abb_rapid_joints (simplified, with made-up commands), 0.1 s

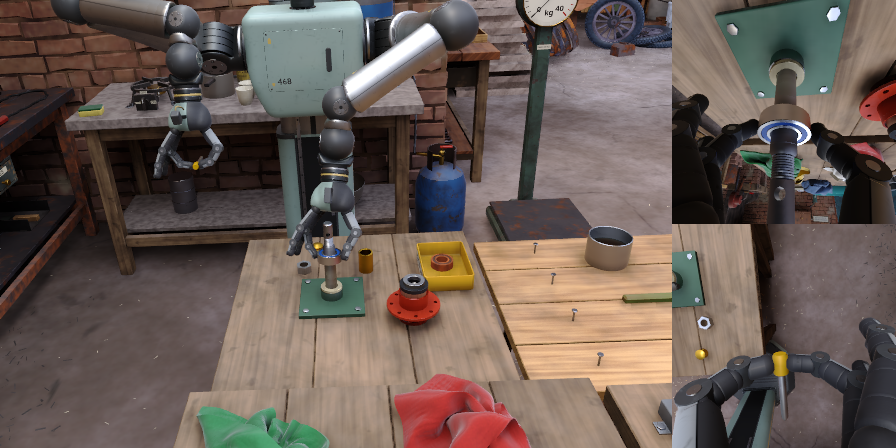R joints 137 55 -120 139 -74 8 -99, 437 -245 1040, 28 0 -96, -1 -100 -1, 8, tips 0 -17 129, 23 78 145, 0 9 130, -23 78 145. L joints 108 19 -122 109 -52 -21 73, 585 47 899, 49 -11 -87, 22 97 0, 46, tips 0 33 145, 23 -77 145, 0 -30 146, -23 -78 145. Torso joints 710. Base. Camera 1661 84 1544, -88 -2 -47, 1 100 -5
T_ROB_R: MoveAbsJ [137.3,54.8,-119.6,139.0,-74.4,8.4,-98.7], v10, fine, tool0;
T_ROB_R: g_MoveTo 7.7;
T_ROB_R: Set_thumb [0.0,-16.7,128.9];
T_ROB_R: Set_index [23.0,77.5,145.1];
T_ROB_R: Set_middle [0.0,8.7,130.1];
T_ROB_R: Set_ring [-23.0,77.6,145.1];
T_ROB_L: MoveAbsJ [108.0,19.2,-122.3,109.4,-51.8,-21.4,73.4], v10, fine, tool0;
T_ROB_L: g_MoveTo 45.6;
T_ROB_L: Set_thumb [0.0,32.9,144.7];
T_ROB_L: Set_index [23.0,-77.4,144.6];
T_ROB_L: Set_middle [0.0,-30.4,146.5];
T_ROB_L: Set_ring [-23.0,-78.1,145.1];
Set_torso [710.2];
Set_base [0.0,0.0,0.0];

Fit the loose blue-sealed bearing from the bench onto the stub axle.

T_ROB_R: g_MoveTo 0.0;
T_ROB_R: Set_thumb [0.0,-6.8,123.1];
T_ROB_R: Set_index [23.0,78.3,145.1];
T_ROB_R: Set_middle [0.0,-4.4,122.8];
T_ROB_R: Set_ring [-23.0,78.3,145.1];
T_ROB_L: MoveAbsJ [107.1,19.3,-125.1,113.3,-48.2,-32.2,74.8], v200, fine, tool0;
T_ROB_L: g_MoveTo 30.5;
T_ROB_L: Set_thumb [0.0,23.7,143.1];
T_ROB_L: Set_index [23.0,-77.5,144.5];
T_ROB_L: Set_middle [0.0,-16.3,142.9];
T_ROB_L: Set_ring [-23.0,-78.0,145.2];
Set_base [-0.1,0.0,0.0];
